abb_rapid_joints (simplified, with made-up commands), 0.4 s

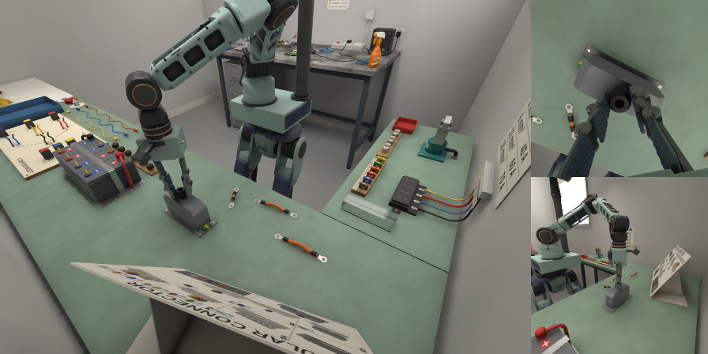R joints -54 55 -63 97 54 65 112, 535 110 965, -1 0 -100, 67 -74 -1, 32. Torso joints 407. Base. Camera 779 624 1406, -60 -50 -62, -61 79 -4
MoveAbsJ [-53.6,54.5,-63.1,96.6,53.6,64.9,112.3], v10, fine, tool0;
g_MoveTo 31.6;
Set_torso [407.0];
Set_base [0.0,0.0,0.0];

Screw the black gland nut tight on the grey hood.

MoveAbsJ [-54.8,56.7,-65.6,96.6,56.5,66.6,129.7], v30, fine, tool0;
g_MoveTo 23.3;
Set_base [-0.1,0.2,0.0];
